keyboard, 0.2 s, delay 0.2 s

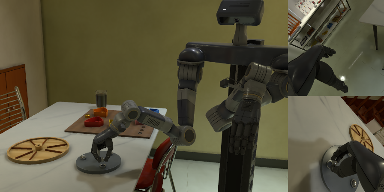R -165 570 1184, 0 100 0, -100 0 0, 11, tips 15 34 124, 24 60 125, 6 61 125, -10 42 56, -22 41 51. L 306 384 918, 0 100 0, 52 0 85, 96, tips 15 12 123, 21 -106 124, 4 -106 125, -12 -107 122, -28 -104 102. Base. Camera 627, 0 25 97, 100 -1 0

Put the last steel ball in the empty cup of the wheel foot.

R> f7 s1 x11
